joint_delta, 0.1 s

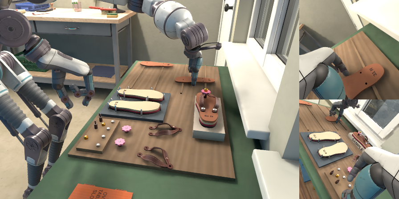R joints 80 93 -66 131 -105 41 -170, 533 -368 136, 0 0 -100, 85 53 0, 12, tips 22 35 153, 23 81 155, 8 55 93. L joints 107 20 -95 68 62 -108 145, 841 150 32, 0 -1 -100, 10 -99 1, 47, tips 21 -12 154, 21 -104 154, 9 -54 92. Torso joints 414. Base. Camera 879 -910 464, -21 86 -47, 97 23 0

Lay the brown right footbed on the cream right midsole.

R500500500500500500500501t500500500i500500500m500500500 L500500500500500501499493t500496499i500505500m500500500 B500500500
